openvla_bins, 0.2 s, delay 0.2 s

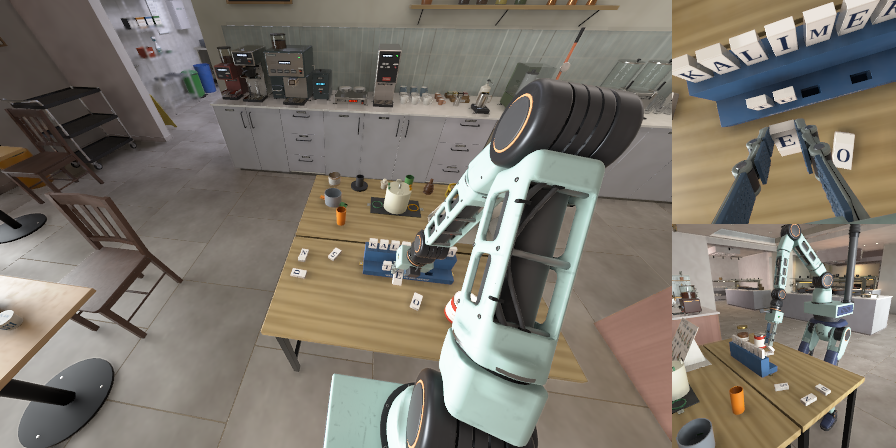R 235 169 818, -1 41 91, 99 15 -5, 31. Base. Camera 821, 0 -70 -71

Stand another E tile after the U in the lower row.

146 119 138 156 131 131 39 128 128 128
